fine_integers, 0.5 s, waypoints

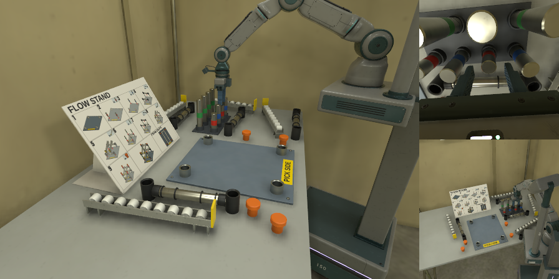R 610 275 864, 0 0 -100, 37 -93 0, 50. Base. Camera -102 1253 1227, 57 -70 -43, -78 -63 0
61044,27491,86373,30847,5877,2,5041,0,0,0

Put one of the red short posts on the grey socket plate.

61094,27497,81723,30847,5883,13,5041,1,0,1
